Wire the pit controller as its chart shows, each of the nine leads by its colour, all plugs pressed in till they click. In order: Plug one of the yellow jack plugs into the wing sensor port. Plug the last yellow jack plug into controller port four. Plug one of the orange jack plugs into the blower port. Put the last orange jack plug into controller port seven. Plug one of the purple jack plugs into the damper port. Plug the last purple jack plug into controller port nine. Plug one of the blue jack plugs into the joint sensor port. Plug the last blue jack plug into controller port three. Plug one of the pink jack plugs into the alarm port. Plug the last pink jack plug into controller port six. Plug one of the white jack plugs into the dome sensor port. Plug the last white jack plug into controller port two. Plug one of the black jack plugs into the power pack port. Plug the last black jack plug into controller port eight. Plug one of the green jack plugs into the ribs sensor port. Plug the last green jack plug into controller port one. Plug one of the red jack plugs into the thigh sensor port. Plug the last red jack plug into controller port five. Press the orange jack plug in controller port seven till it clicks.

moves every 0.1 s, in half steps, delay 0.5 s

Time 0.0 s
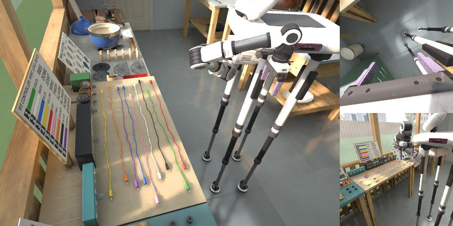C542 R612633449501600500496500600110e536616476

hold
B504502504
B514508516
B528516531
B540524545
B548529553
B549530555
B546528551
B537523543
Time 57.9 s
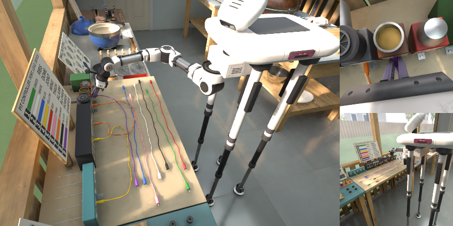C542 R391710518455588487471500596011e501658561

hold
hold
R504498501498500499500
hold
hold
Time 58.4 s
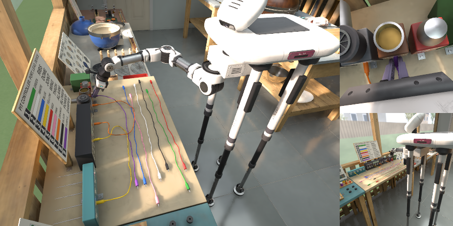C542 R391710518454588487472500596011e501658562

R507490501
R519470505e517474511
R533450501500498500500
R546440491500492500500
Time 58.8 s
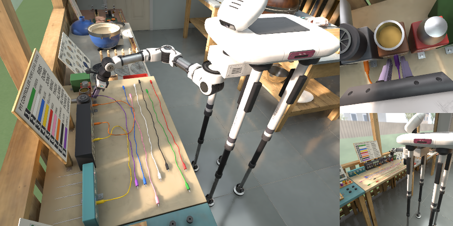C542 R392710519454588486471500596023e501657562

R553450463500484500500
R554472430500476500500e512486507
R550490404500470500500e503490500
R550498394500468500500e491498492
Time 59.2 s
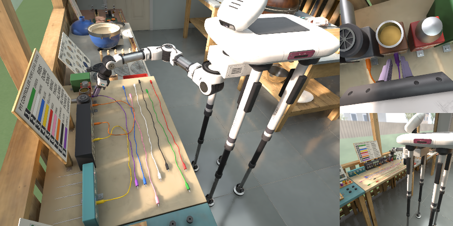C542 R394706519454588486471500596023e503656563

R550500394500468500500e486506491
R549500395500466500500e482506488
R550500397498466499500e478500482
R550500397498466499500e475502480
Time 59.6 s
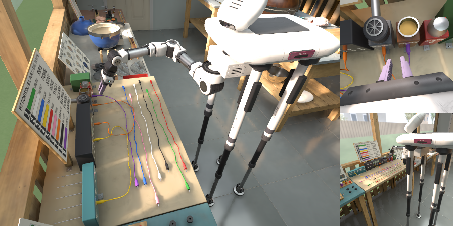C542 R405697509456588481459500591023e508650567

R550498397497468500500e474506479
R550500397499468502500e467504471
R550500397500468500500e464502465
R550500397500468500500e460502460
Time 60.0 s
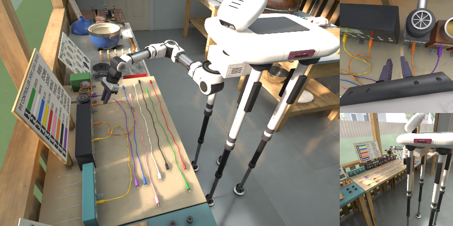C542 R415697487462588471439499579023e506650565

R550500397498468499500e460508460
R552500398498466499500e458504453
R552500398500466500500e459502452
R552500398499468502500e459506446
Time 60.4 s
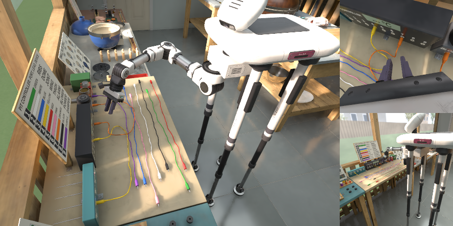C542 R425697468468587463424500565023e500651560

R552500398497468500500e458508440
R551500399498468499500e457508432
R551500399500468500500e458506425
R551500399500468500500e461510422
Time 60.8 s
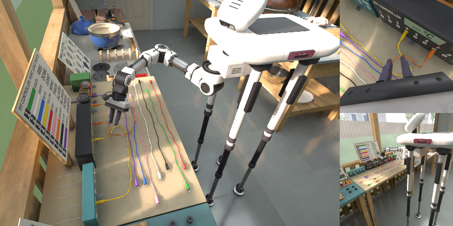C542 R437697444480588456409500542023e492651551

R551500399500468500500e465506420
R551504399497468500500e469510418
R549510401497468500500e473514416
R550520404500468500500e477518411
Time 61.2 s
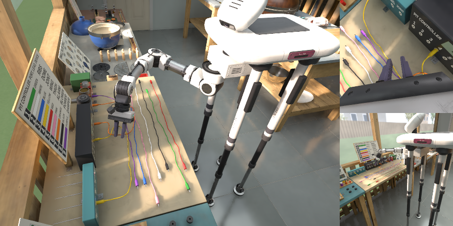C542 R447697423490587452402500520023e483652538

R547528410500470500500e481522412
R544538417500472500500e486530419
R535540431497478500500e491526431
R527538447497484500500
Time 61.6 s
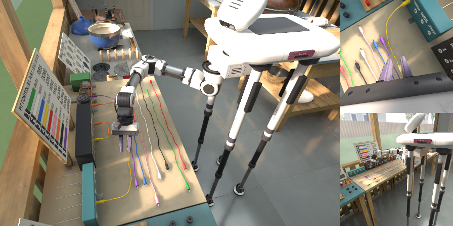C542 R458698401502587451400500497023e476654521

R515526469500490500500
R506510487500496500500
hold
hold
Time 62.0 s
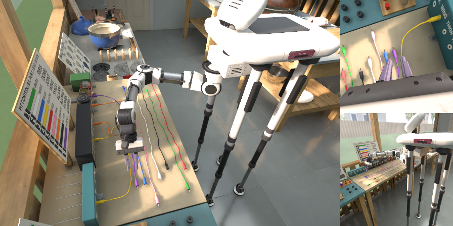C542 R468704383512587452403500475023e472658503

R500498500
hold
hold
R500498500
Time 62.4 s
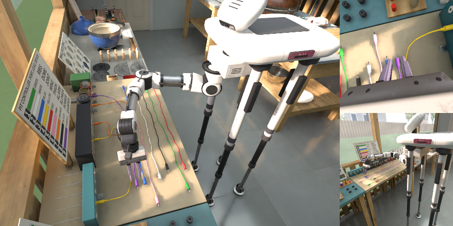C542 R471709377515587453405500470023e471662495

hold
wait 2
R500518503500502500496
R503536505502504501500
R503544505502504501500
